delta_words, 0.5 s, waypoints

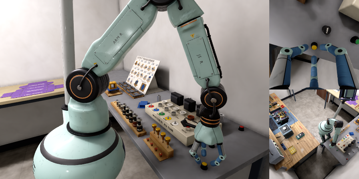R 236 449 473, 0 100 0, 96 0 28, 37, tips 0 -27 146, 23 13 146, -23 13 146. Base. Camera 493, -2 33 94, 100 5 0

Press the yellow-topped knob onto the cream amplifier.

R left 1 down 21 away 2 tipaway 0 close 12t500507500i495497500m506497500 B500500500
